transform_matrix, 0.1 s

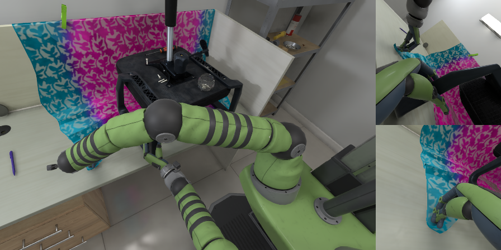R 663 -628 14, 0 2 -100, -26 -97 -2, 0, tips 15 48 144, 23 43 141, 5 36 135. L 370 -567 138, -44 -90 0, -90 44 1, 21, tips 15 -14 148, 23 -55 144, 6 -45 143. Camera 537 -124 785, -39 -52 -76, -87 49 11
right matrix: 0.966 -0.260 0.004 0.663 -0.260 -0.966 0.019 -0.628 -0.001 -0.019 -1.000 0.014; gripper: 0.000; thumb: 0.015 0.048 0.144; index: 0.023 0.043 0.141; middle: 0.005 0.036 0.135
left matrix: 0.008 -0.896 -0.445 0.370 -0.009 0.445 -0.896 -0.567 1.000 0.011 -0.004 0.138; gripper: 0.021; thumb: 0.015 -0.014 0.148; index: 0.023 -0.055 0.144; middle: 0.006 -0.045 0.143

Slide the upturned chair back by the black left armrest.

right matrix: 0.967 -0.256 0.010 0.666 -0.256 -0.966 0.035 -0.622 0.000 -0.037 -0.999 0.003; gripper: 0.023; thumb: 0.024 -0.003 0.139; index: 0.023 0.050 0.144; middle: 0.006 0.049 0.143
left matrix: 0.006 -0.891 -0.453 0.372 -0.006 0.453 -0.891 -0.569 1.000 0.008 -0.002 0.138; gripper: 0.006; thumb: 0.017 -0.042 0.147; index: 0.021 -0.039 0.138; middle: 0.006 -0.043 0.141
